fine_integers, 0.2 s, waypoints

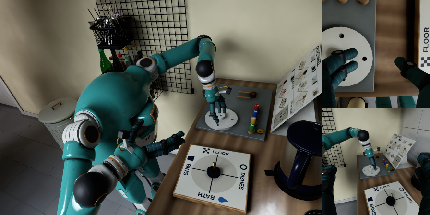R 344 -217 353, 22 97 -7, 98 -21 4, 126, tips 0 -75 146, 12 74 147, -12 74 147. L 414 180 111, 27 -5 -96, -2 -100 5, 60, tips 0 39 145, 12 -38 146, -12 -38 146. Base. Camera 616 -606 777, -43 68 -59, 89 44 -15
34369,-21729,35303,-14117,-11788,-13568,12610,0,-7490,14558,1151,7363,14674,-1152,7363,14674,41418,18002,11096,30637,-171,4243,6018,0,3927,14511,1152,-3788,14604,-1151,-3814,14635,0,0,0

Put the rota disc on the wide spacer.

34369,-21731,35303,-14120,-11791,-13566,12610,0,-7487,14560,1151,7360,14675,-1151,7360,14675,40667,22945,10279,31131,-355,3326,6064,0,4033,14513,1152,-3818,14606,-1152,-3780,14632,2,-10,0
